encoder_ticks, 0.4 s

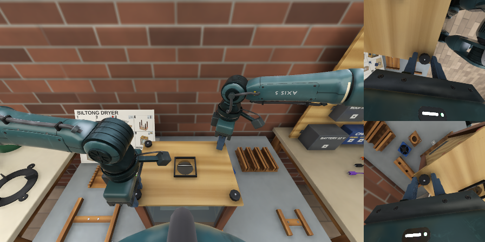R joints 103 35 -111 101 -81 75 -5, 460 -139 320, 0 0 -100, -93 37 0, 34. L joints 90 42 -95 138 86 -86 6, 281 121 319, 0 0 -100, -100 2 0, 34. Torso joints 491. Base. Head 0 40. Camera 114 0 709, 77 0 -64, 0 -100 0
3225,2442,786,3193,1125,2902,1987,34,3077,2523,964,3620,3030,1064,2112,34,491,0,0,2048,2049,2503

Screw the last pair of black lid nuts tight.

3212,2445,804,3195,1112,2914,1360,34,3074,2522,967,3620,3031,1060,2743,34,491,0,0,2048,2050,2503
